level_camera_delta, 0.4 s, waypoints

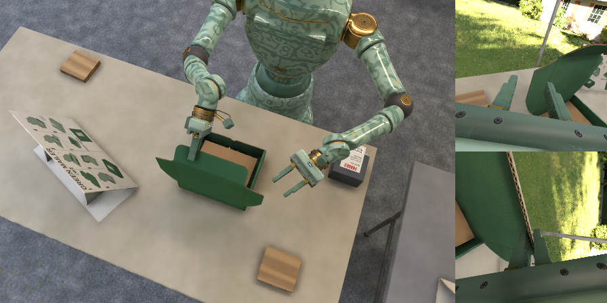R -91 1068 462, -27 60 -75, -21 -80 -56, 10. L 184 1119 383, -81 22 -54, -56 -3 83, 46. Base. Camera 2140, 1 91 41, 100 -1 0

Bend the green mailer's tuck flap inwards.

R503513508493500504491 L499500499500500499500 B500500501
